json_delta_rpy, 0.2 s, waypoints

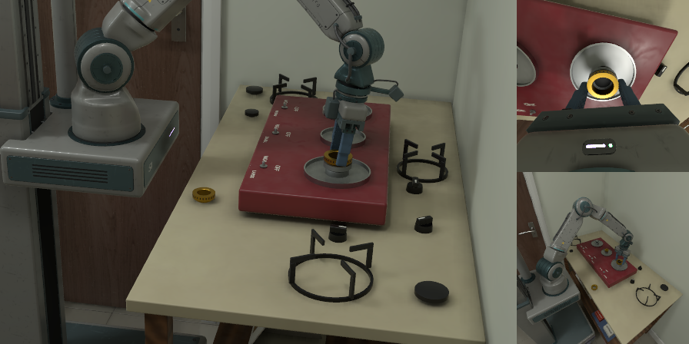R 561 -51 928, -12 -4 -99, 24 -97 1, 56. Base. Camera 597 -1652 1627, -11 90 -42, 99 14 3

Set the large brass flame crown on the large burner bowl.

{"arm": {"position": {"x": 0.0, "y": 0.0, "z": -3.8}, "rotation": {"roll": 0.1, "pitch": -0.1, "yaw": 0.0}, "grip": 0.42}, "base": {"forward": 0.1, "left": 0.0, "turn_left": 0.0}}
